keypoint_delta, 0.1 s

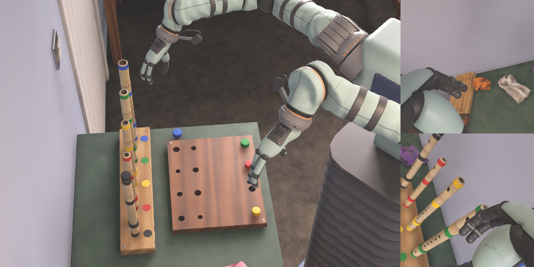R -136 1338 1333, -3 100 -2, -75 -3 -66, 40, tips 13 13 104, 20 66 105, 6 66 106. L 129 1071 804, 0 100 0, 69 0 73, 81, tips 13 10 103, 18 -89 104, 3 -90 105. Base. Camera 1668, -1 77 64, 100 1 0

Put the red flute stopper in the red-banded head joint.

R551540485506500501497501497t500500500i500500500m500500500 L500500499 B500500500
